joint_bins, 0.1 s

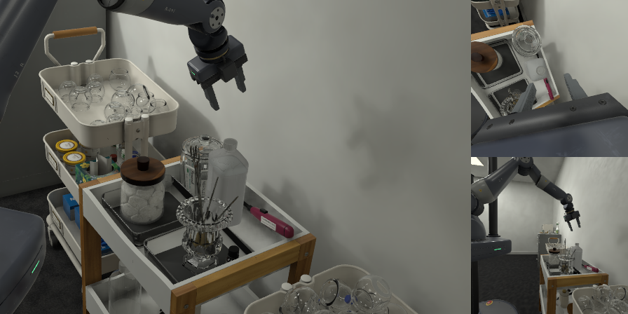R joints -61 48 63 0 42 104, 373 577 921, 21 39 -89, 63 64 43, 60. Torso joints 452. Camera 596 -644 1515, -13 85 -51, 97 21 10

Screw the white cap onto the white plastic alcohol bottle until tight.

128 119 143 128 111 128 139 128
